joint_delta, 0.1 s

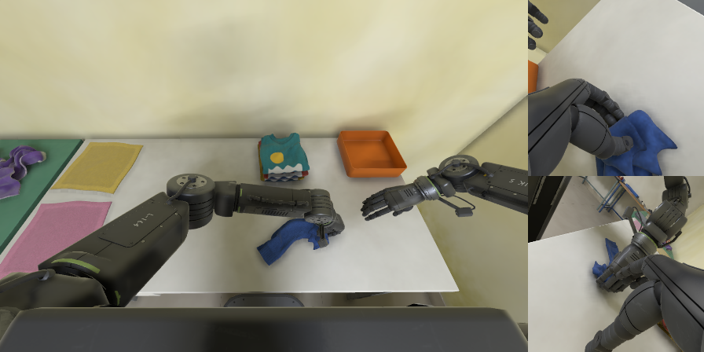R joints 93 79 -125 95 -39 64 69, 364 -343 892, -3 17 -98, -17 97 17, 81, tips 13 -11 103, 18 89 104, 3 90 105, -10 90 102, -24 88 86. L joints 58 -5 -100 80 53 -53 13, 344 -199 796, -3 17 -98, -17 97 18, 23, tips 13 -21 104, 18 -57 105, 3 -57 105, -10 -58 103, -23 -60 92. Torso joints 762. Base. Head 0 54. Camera 126 -3 1422, 58 0 -81, 0 -100 0

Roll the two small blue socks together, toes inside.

Rt500501500i500500500m500499500r500500500l500500501 L496510503511494510501491t500496500i500505500m500505500r500506500l500505500 B500500500
